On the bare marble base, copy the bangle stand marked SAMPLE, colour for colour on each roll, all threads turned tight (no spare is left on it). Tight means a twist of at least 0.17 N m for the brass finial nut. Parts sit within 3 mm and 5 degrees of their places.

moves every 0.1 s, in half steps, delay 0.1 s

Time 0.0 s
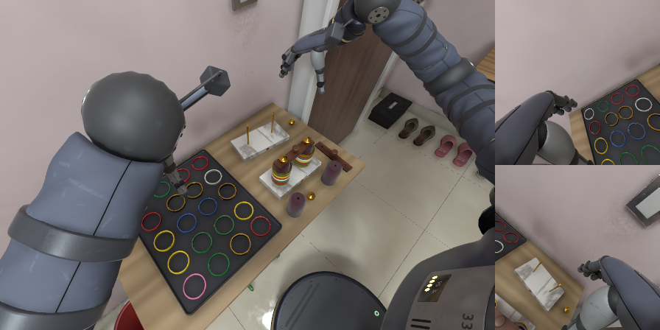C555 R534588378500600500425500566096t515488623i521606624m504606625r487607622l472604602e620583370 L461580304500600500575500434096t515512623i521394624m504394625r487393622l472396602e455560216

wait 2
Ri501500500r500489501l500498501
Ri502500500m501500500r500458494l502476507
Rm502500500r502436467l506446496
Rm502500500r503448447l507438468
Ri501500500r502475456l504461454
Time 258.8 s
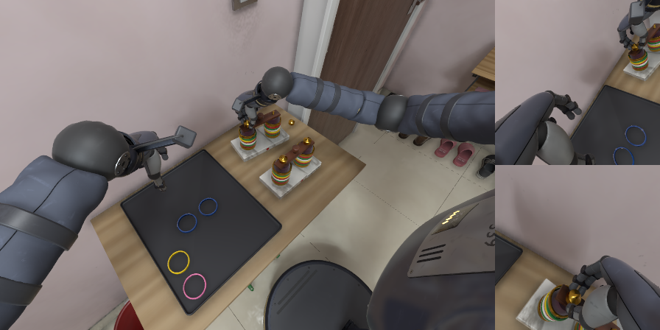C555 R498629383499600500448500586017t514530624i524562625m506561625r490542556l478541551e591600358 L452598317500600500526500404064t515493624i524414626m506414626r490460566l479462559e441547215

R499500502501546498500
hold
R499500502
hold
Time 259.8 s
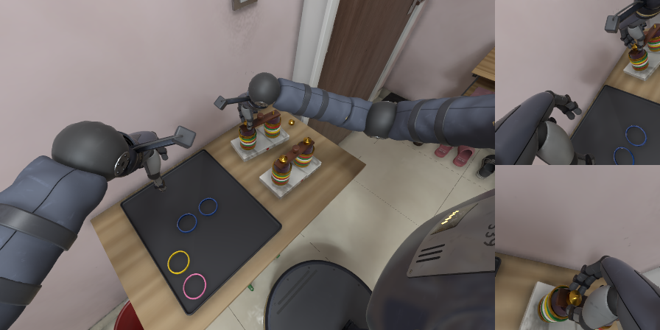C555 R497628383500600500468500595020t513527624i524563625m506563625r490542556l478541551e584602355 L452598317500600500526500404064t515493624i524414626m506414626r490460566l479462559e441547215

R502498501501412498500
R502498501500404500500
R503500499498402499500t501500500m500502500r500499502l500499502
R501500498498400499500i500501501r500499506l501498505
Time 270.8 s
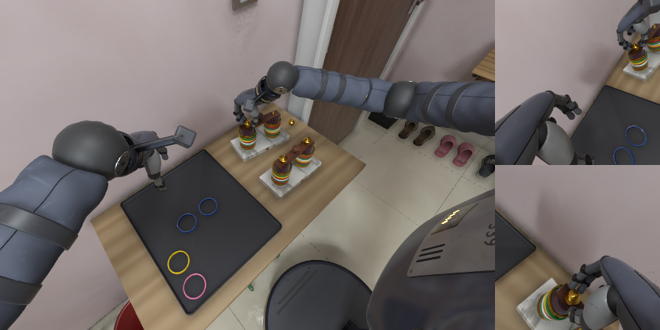C555 R498628384501600501418501558026t510526624i525565625m506567625r490542557l478541552e596594364 L452598317500600500526500404064t515493624i524414626m506414626r490460566l479462559e441547215

R499500497499448502500t503500500i499502500l501499503e517480516
R499500497499478502500t502500500i499500500r500500504
Rr500500502l500500502
R501500498r500500502
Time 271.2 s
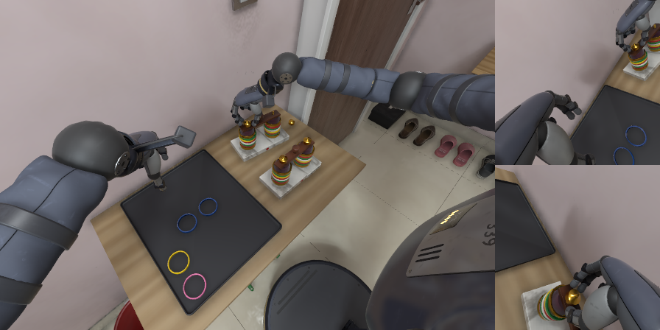C555 R498628384500600501405500531029t514525624i524568625m506569625r490541563l478539556e600590368 L452598317500600500526500404064t515493624i524414626m506414626r490460566l479462559e441547215

Rr500500502
Rr500500502l501500502
Rt501503501i500496500m500495500r500499501l501500502
Rr500499501
Rt500504500i500496500m500495500
Rt500505500i500495500m500495500
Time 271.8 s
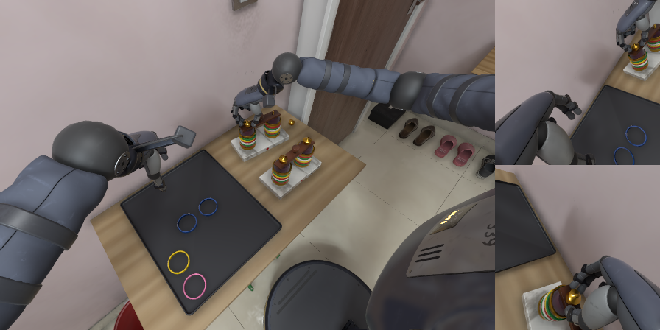C555 R498628384500600500405500531025t515526624i524566625m506566625r490540566l479539559e600590368 L452598317500600500526500404064t515493624i524414626m506414626r490460566l479462559e441547215

Rt500505500m500495500
Rt500501500i500499500m500499500
Rt502516495i499493497m499493496r500500498l500500499
Rt503530487i497486494m499486492r500500497l500500497
Rt505537482i497481492m499482490
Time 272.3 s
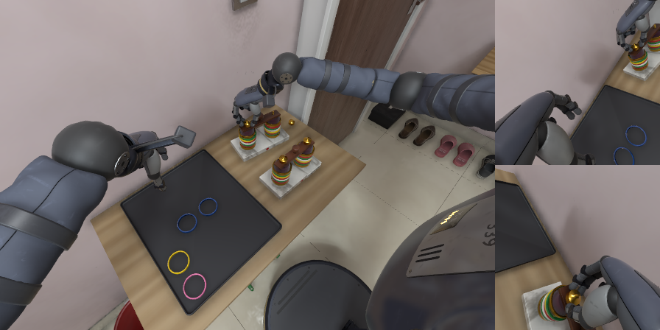C555 R498628384500600500405500531017t515530624i524563625m506562625r490540565l479539559e600590368 L452598317500600500526500404064t515493624i524414626m506414626r490460566l479462559e441547215

R500498500500508500500i497482493r500500497
R500498500500518500500t505536483i497481493m499482491r500500497l501501498
R500496500500528500500t505535483l501501498
R499496502500534500500r500500497l501501498
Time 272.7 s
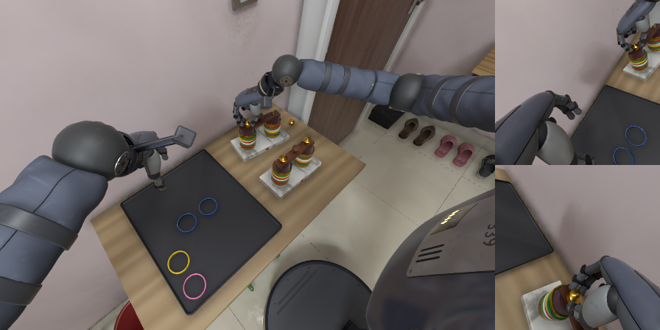C555 R498629383500600500408500539014t514532624i525562625m504561625r490540562l479540556e600591367 L452598317500600500526500404064t515493624i524414626m506414626r490460566l479462559e441547215

R499498502500536500500l500500498
R499498502500536500500r500501497l500500498
R500498500500536500500
R500498500501536498500t510535483r500501498l500501498
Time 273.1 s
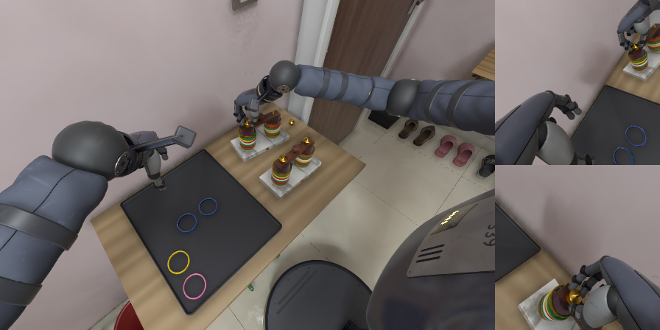C555 R498629383499600500421500562013t510533623i525561625m503560624r490540559l479540553e597594365 L452598317500600500526500404064t515493624i524414626m506414626r490460566l479462559e441547215

R499498502501536498500
R499498502501534498500t512534483i495481492r500501498
R499496502500528500500
R499496502500522500500t515533484r500501499l500501499
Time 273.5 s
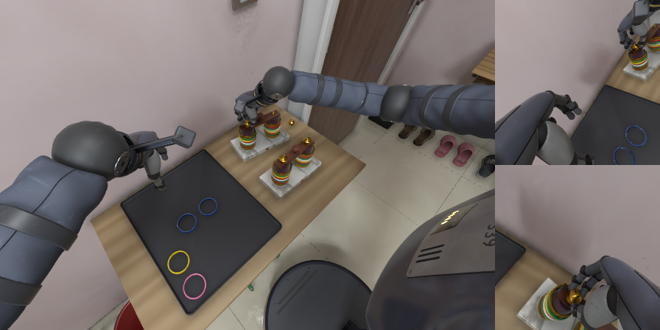C555 R498629383500600500440500580011t507534623i524561625m503559624r490541557l478541552e593596363 L452598317500600500526500404064t515493624i524414626m506414626r490460566l479462559e441547215

R499496502501514498500
Rt517534484r499502499
Rt518534483m502485492
hold
Rt514525490i498486495m502489495
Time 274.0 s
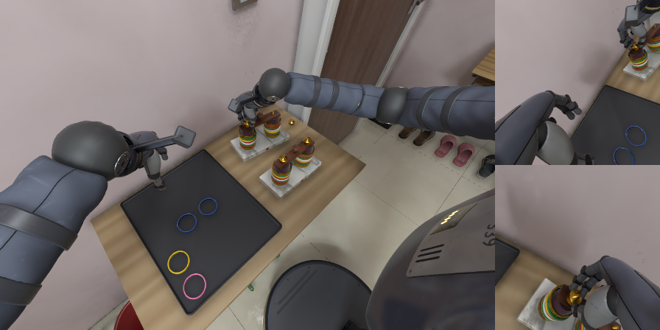C555 R498629383500600500446500584012t507534623i524561625m503559624r490543555l478542551e591597362 L452598317500600500526500404064t515493624i524414626m506414626r490460566l479462559e441547215

Rt504508499i499496499m500497499r500499500
R500496500t500499500i500501500m499501500
Rt499498500i499502500m499502500
Rt500497500i499503500m499503500
Rt501496500i499504500m499504500r500500501
Rt506488501i500512500m501511501r500500503l501498503
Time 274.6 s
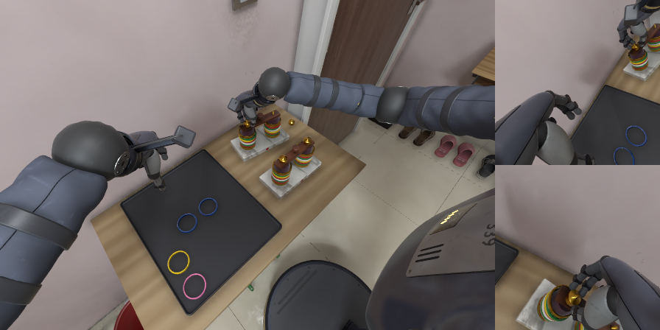C555 R498628384500600500446500584018t505530623i524564625m503562625r490542556l478542551e591596362 L452598317500600500526500404064t515493624i524414626m506414626r490460566l479462559e441547215

Rt507490501i500510500m502510501r500499503l501498506
Rt507493501i500505500m503507500r500498507l500498504
Rm503503500r500500504l501498503
R502494501t502500500r500500503l501499503
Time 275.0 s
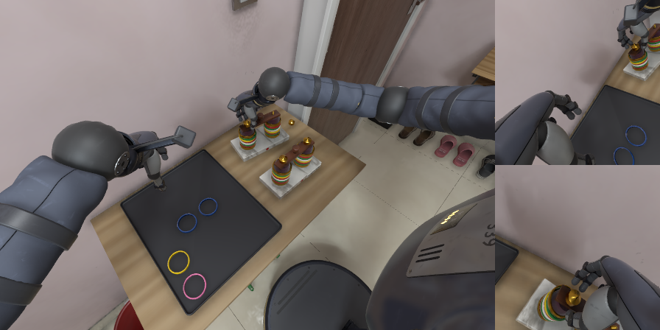C555 R498628384500600500446500584038t512520624i523574625m504572625r490541560l478540555e590596362 L452598317500600500526500404064t515493624i524414626m506414626r490460566l479462559e441547215

R504472502500498500500r500500502l501499503
R510454507500494500500t501501500r500500502e509478519
R529464519500480500500r500500502l500500502e539476526
R547482531500468500500r500500502
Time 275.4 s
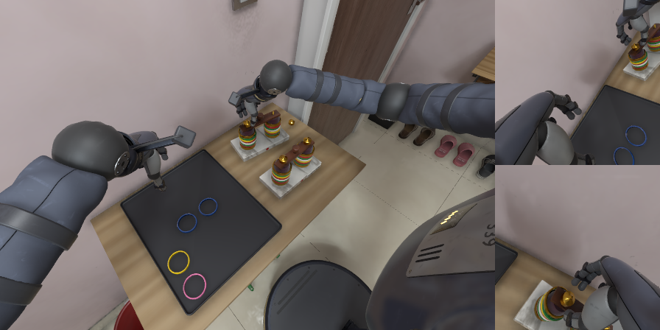C555 R499623384500600500445500583038t514520624i523573625m506573625r490541564l479539558e591594364 L452598317500600500526500404064t515493624i524414626m506414626r490460566l479462559e441547215

R558494538499462502500
R560498539497462501500r500499501
R557500540500462500500
R553502538500462500500
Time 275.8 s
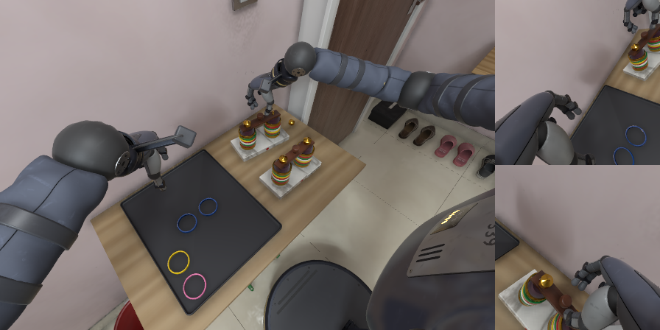C555 R510621392500600500425500566038t515521624i523573625m506573625r490541566l479539560e607590368 L452598317500600500526500404064t515493624i524414626m506414626r490460566l479462559e441547215

R556504537500464500500
R556510537500462500500
R557518540500462500500
R557530540498462499500
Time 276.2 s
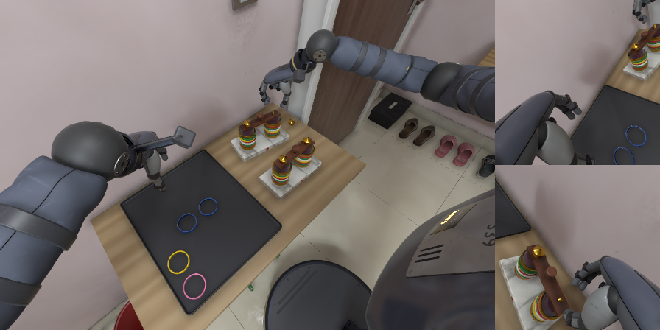C555 R522622400500600500409500541038t515521624i523573625m506573625r490540566l479539560e620586370 L452598317500600500526500404064t515493624i524414626m506414626r490460566l479462559e441547215

R555548539498462499500
R554564536500464500500
R547582531500468500500
R538588527502474501500
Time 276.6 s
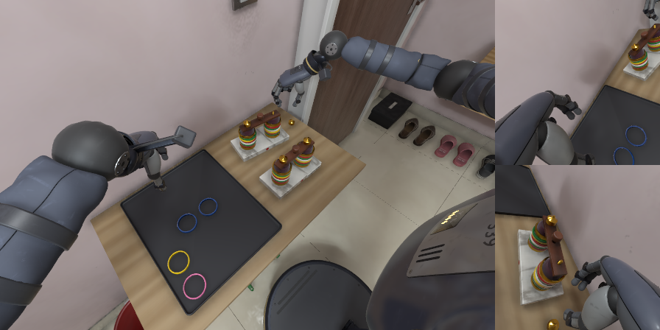C555 R534632408500600500401501514038t515521624i523573625m506573625r490540566l479539560e627585369 L452598317500600500526500404064t515493624i524414626m506414626r490460566l479462559e441547215

R527574518502482501500
R516550509500488500500
R507524503
hold
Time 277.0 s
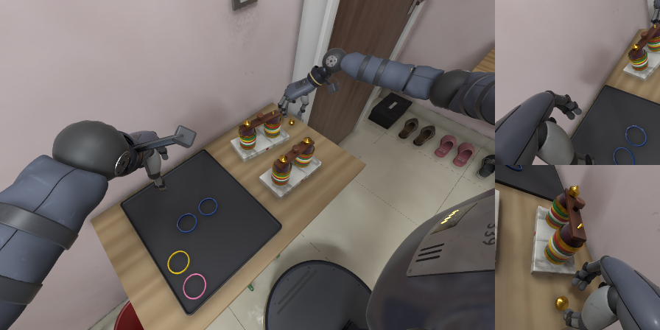C555 R541647413500600500400500500038t515521624i523573625m506573625r490540566l479539560e625590367 L452598317500600500526500404064t515493624i524414626m506414626r490460566l479462559e441547215

hold
R500500500
R500512500
R500524500
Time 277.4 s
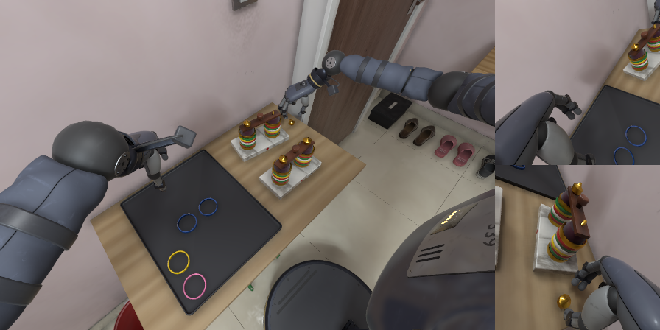C555 R541649413500600500400500499038t515521624i523573625m506573625r490540566l479539560e625590366 L452598317500600500526500404064t515493624i524414626m506414626r490460566l479462559e441547215

R500530500
R500530500
R500526500
R500520500
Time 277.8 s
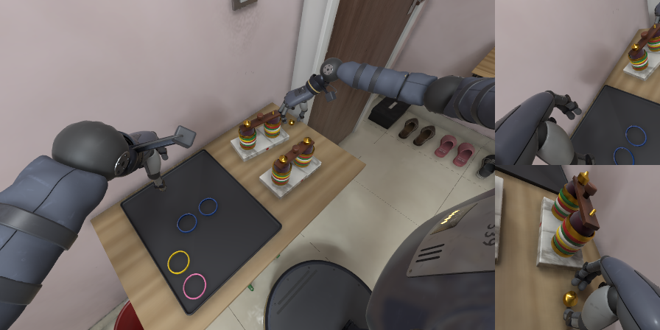C555 R541655413500600499400500499038t515521624i523573625m506573625r490540566l479539560e623593365 L452598317500600500526500404064t515493624i524414626m506414626r490460566l479462559e441547215

R500510500
hold
hold
Rt500505500i500495500m500495500
hold
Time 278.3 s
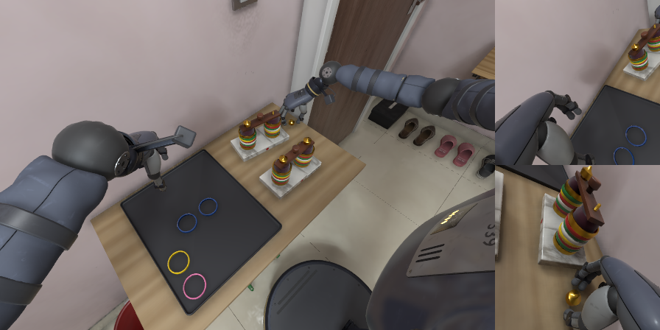C555 R541657413500600500400500499037t515521624i523573625m506573625r490540566l479539560e622594365 L452598317500600500526500404064t515493624i524414626m506414626r490460566l479462559e441547215

Rm500495500
Rt500504500i500495500m500495500
Rt500504500m500495500
Ri500495500m500495500
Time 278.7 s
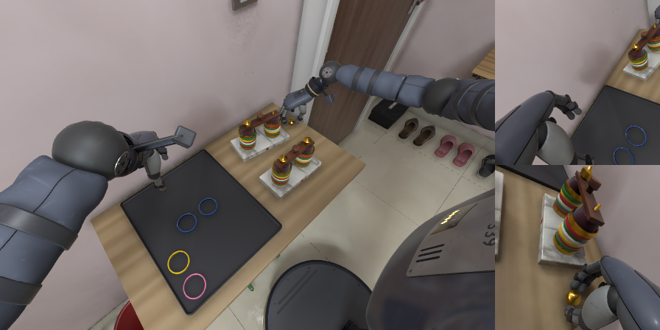C555 R541657413500600500400500499025t515526624i523567625m506566625r490540566l479539560e622594365 L452598317500600500526500404064t515493624i524414626m506414626r490460566l479462559e441547215

Rt500504500i500495500m500495500
Rt500504500i500495500m500495500
Rt500501500i500499500m500499500
Rt501507498i500498499m500497498r500500499l500500499
Rt501512496i499496498m500495497r500500497l501500497
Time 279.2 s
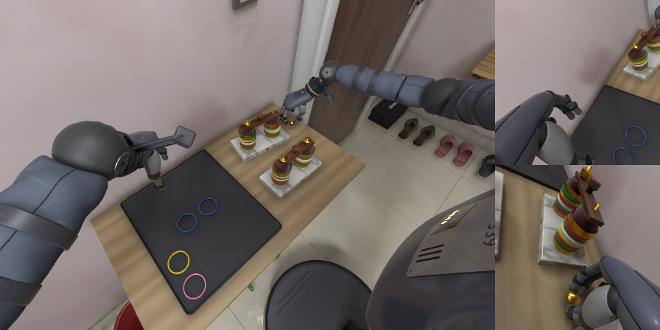C555 R541657413500600500400500499020t515528625i524563626m506562626r490540566l479539560e622594365 L452598317500600500526500404064t515493624i524414626m506414626r490460566l479462559e441547215

Rt501515496i499494498m500493497
R500488500t501513496r500500497l501501497
R499466497t501513496i499492498m499492497r500500497l501501497
R493444495502492501500
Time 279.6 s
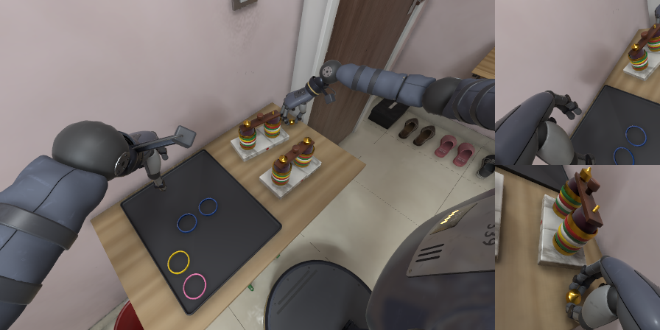C555 R541655413500600500400500499017t515530624i524563625m507562625r490540563l479539556e623593365 L452598317500600500526500404064t515493624i524414626m506414626r490460566l479462559e441547215

R482428490500482500500r500500497l500500498e498470519
R472420484500474500500m500494498r500501497l500500498
R467416479500468500500
R465422476498464499500
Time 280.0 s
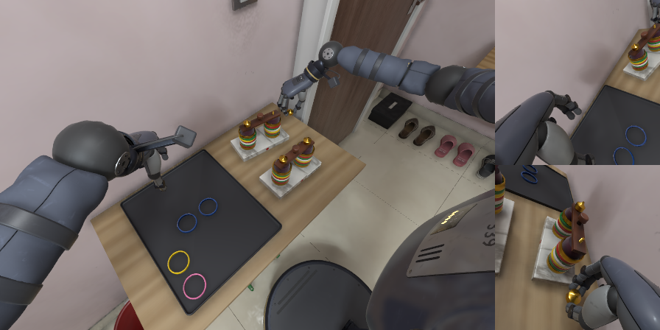C555 R537640410500600501401500484016t515530624i524562625m506561625r490540559l479540553e623588368 L452598317500600500526500404064t515493624i524414626m506414626r490460566l479462559e441548215

R463432475498462499500r500501498l500501498
R463448475500462500500
R463460475500464500500
R465472476500464500500m500494497r499501499l500501499
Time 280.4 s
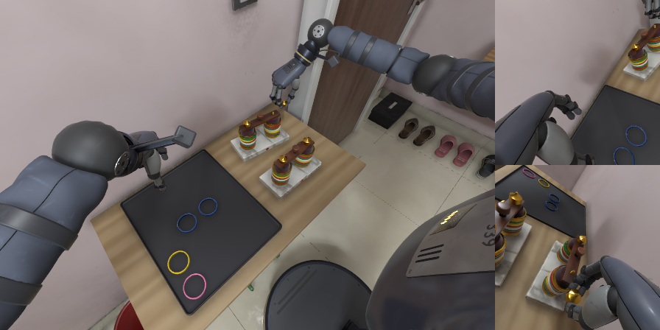C555 R528626405500600500410500457016t515531624i524562625m506561625r490541557l478541551e613583372 L452598317500600500526500404064t515493624i524414626m506414626r490460566l479462559e441548215

R465482476500462500500
R465490476498462499500
R464496478498464499500
R469502480500470500500
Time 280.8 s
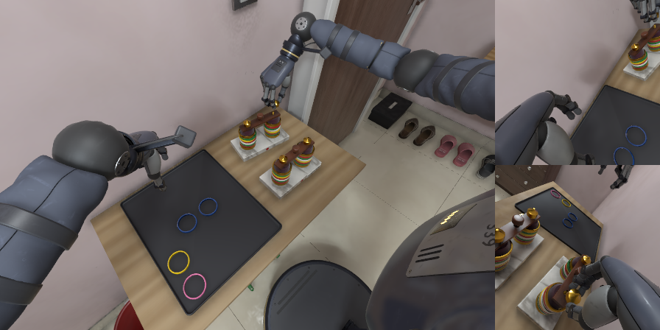C555 R521623400500600500426500433016t515530624i524562625m506561625r490542556l478541551e601580373 L452598317500600500526500404064t515493624i524414626m506414626r490460566l479462559e441548215

R477504483500478500500
R487502490500486500500
R495500496
hold
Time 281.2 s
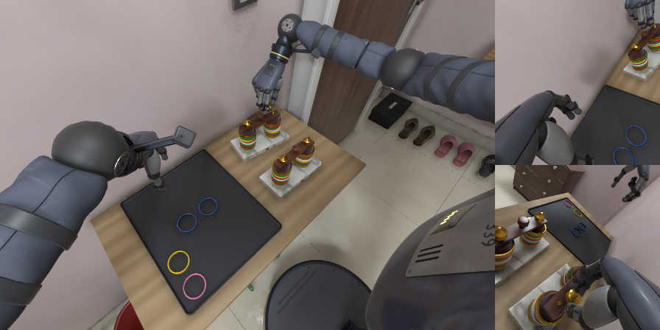C555 R516623397500600500436500423016t515530624i524562625m506561625r490542556l478541551e591579372 L452598317500600500526500404064t515493624i524414626m506414626r490460566l479462559e441548215

hold
R512504503
R522508505
R520510504
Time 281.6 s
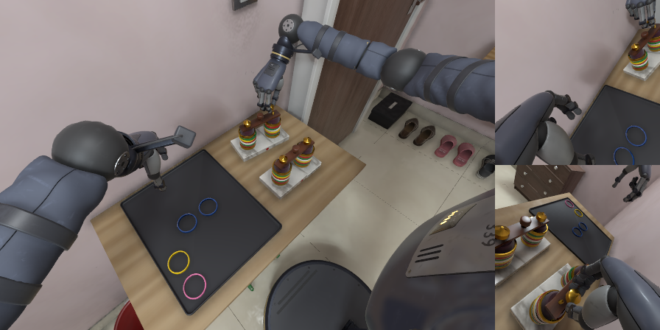C555 R517624397500600500436500423016t515530624i524562625m506561625r490542556l478541551e592579372 L452598317500600500526500404064t515493624i524414626m506414626r490460566l479462559e441548215

R513510501
R504510500
R500510500
hold
